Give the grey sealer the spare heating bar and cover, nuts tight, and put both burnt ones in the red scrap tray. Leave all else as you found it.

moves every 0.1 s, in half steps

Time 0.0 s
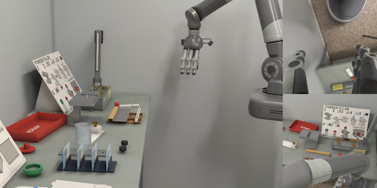C513 R569577736500600500463500407152t500408676i530590678m500590678r470590678e630470668

hold
Ri500503499r500503499
Ri500513494r500513494
Ri500520490r500520490
Ri500528483r500528483
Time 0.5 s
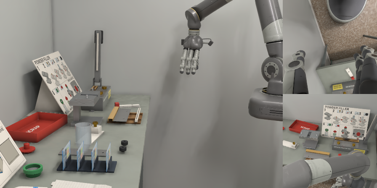C513 R569577736500600500463500407152t500408676i530606671m500590678r470606671e630470668

Ri500521485r500521485
Ri500511491r500511491
Ri500505496r500505496
hold
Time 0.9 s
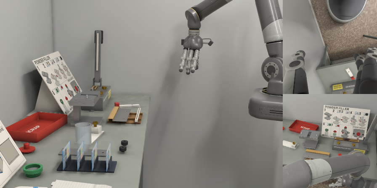C513 R569577736500600500463500407152t500407676i530619662m500590678r470619662e630470668

Rt500501500i500507494m500499500r500507494
R500490500t500509500m500491500
R500476500t500512500i500503497m500488500r500503497
R500478500t500511499m500489499
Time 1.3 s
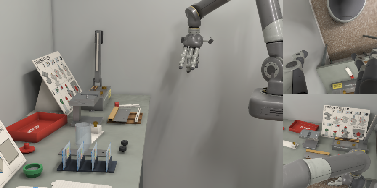C513 R569574736500600500463500407139t500417677i530624658m500579679r470624658e631470667

R500490500t500509499m500490499
Rt500507500m500489500
Rt500507500m500488500
Rt500507500m500488500
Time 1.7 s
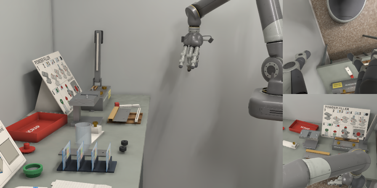C513 R569573736500600500463500407120t500425676i530625657m500568678r470625657e631470667

Rt500507500m500488500 B500500503
Rt500508500m500488500 B502500512
Rt500508499m500488500 B503500525
R497500499t500509500m500488500 B504500538
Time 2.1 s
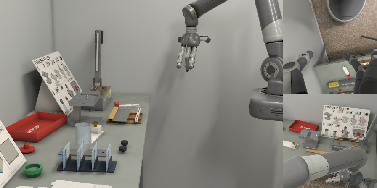C513 R565573733500600500467500406097t500433676i530625657m500553678r470625657e629470666

Rt500509500m500488500 B506500548
R499500498t500510500m500488500 B507500557
Rt500510500m500488500 B508500565
Rt500510500m500488500 B508501570
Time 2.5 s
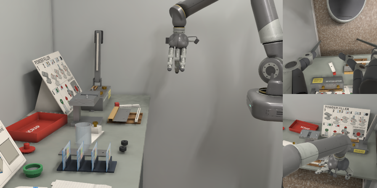C513 R547574715500600500483500401072t500444676i530625657m500539678r470625657e622470660

R499498498t500510500m500490500 B509501574
Rt500511500m500495500 B509501574
Rt500512500m500497500 B509501573
R502500499t500512500 B508501571
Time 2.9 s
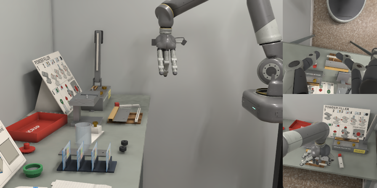C513 R527573683500600500509500400049t500457676i530625657m500529678r470625657e614470651

Rt500512500 B508501566
Rt500504499i500499501m500494499r500499501 B507501559
Rt500514496i500495504m500477492r500495504 B506500550
R501500502t500503499i500500501m500497499r500500501 B505500540
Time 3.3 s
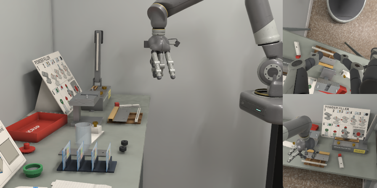C513 R519573660500600500526500403024t500469674i530622659m500516674r470622659e610470643

Rt500513497i500497503m500488496r500497503 B504500530
R499500503t500499502i500503498m500513504r500503498 B502500518
B502500506
R502500504t500496502 B508500501
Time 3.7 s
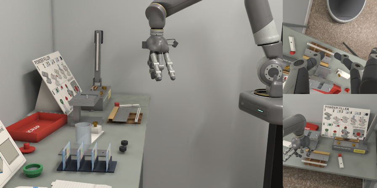C513 R517573654500600500531500405029t500471675i530624658m500524677r470624658e608470640

B520500500
B533500500
B543500501
B551500501
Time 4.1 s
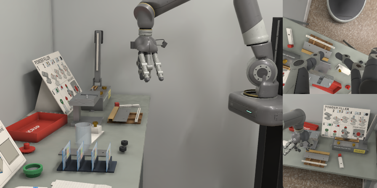C513 R502573648500600500531500405035t500470676i530624658m500528678r470624658e596470636

B558500502
B562500502
B562500502
B560500502
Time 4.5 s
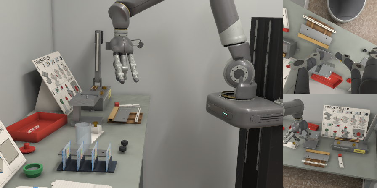C513 R479574640500600500531500405035t500470676i530624658m500528678r470624658e570470627

B556500502
B549500502
B541500502
B530500502
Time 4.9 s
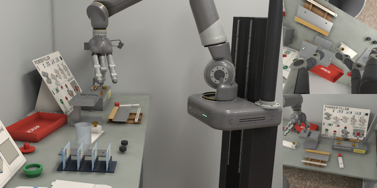C513 R457574632500600500532500405035t500470676i530624658m500528678r470624658e549470620

B518500501
hold
hold
hold
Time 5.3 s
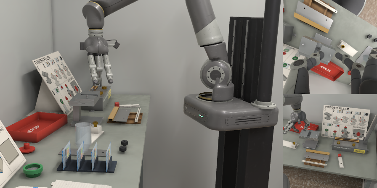C513 R453573631500600500532500405035t500470676i530624658m500528678r470624658e545470618

hold
R498502523500504500500
R499504552500510500500
R496508582497516499500
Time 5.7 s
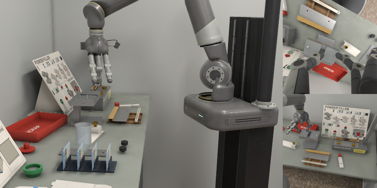C513 R453574638500600500527500404035t500470676i530624658m500528678r470624658e544470619

R495512606497520499500
R494512622497522499500
R495512628498524501500
R495512628498524501500
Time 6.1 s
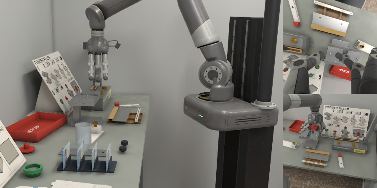C513 R452577665501600497510497401035t500470676i530624658m500528678r470624658e537474627

R495514625498524501500
R495518625500524500500
R495522623500522500500
R494526617498520501500
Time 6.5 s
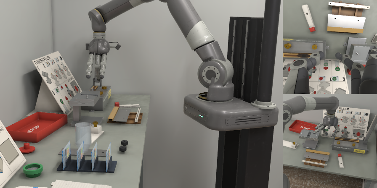C513 R450581693500600495492495400035t500470676i530624658m500528678r470624658e528481639

R496528605499520503500
R498524577501516502500
R497516548501510502500
R498508523
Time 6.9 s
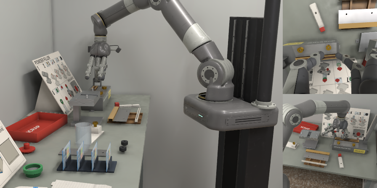C513 R450586708499600494482494402035t500470676i530624658m500528678r470624658e522489649

hold
hold
hold
hold
hold
